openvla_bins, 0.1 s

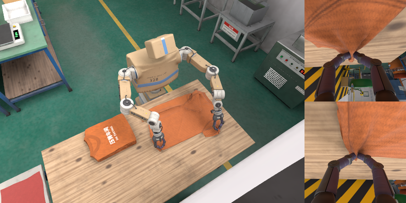R 64 350 1388, 17 80 58, 89 -38 26, 0, tips 0 -5 146, 0 12 147. L 537 217 1461, 22 88 43, 91 -34 24, 1, tips 0 1 144, 0 -16 145. Base. Camera 2178, 1 -55 -83

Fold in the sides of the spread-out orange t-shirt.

127 124 126 126 129 127 0 128 128 128 128 128 128 125 119 123 125 130 127 0 128 128 128 128 128 128 128 128 128
